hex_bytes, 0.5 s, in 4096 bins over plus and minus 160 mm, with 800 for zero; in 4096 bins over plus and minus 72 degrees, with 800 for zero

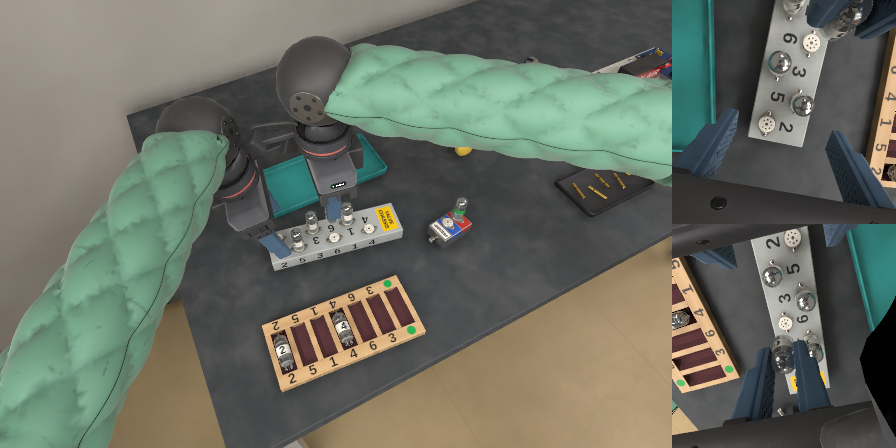R -30 478 371, 1 100 0, -28 0 96, 17. L -115 518 361, 25 96 7, 27 0 -96, 76. Camera 1396, -4 82 58, 100 5 0

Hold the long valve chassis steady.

80481E8F4800800801E9E7827EFA9C8037F9801826
